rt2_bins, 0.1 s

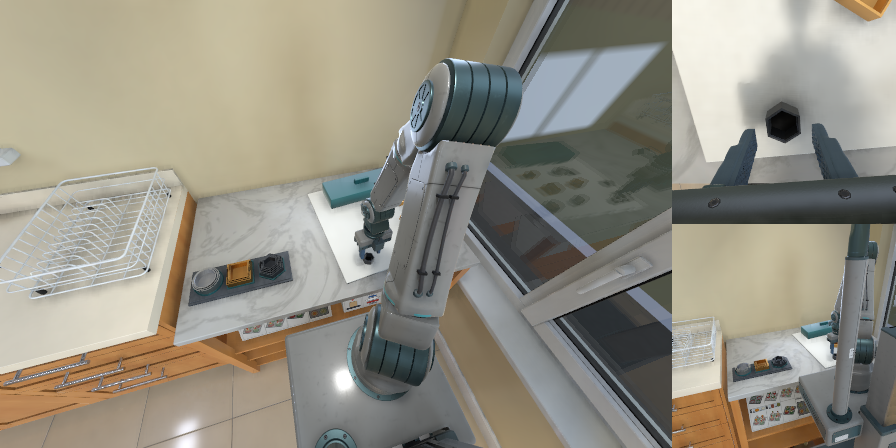R 373 -96 67, 0 -1 -100, 9 -100 1, 52. Base. Head -15 51. Camera -2 130 736, 61 -17 -77, -26 -96 0

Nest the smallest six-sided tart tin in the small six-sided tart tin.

0 129 129 123 128 128 128 144 128 128 128 128 128
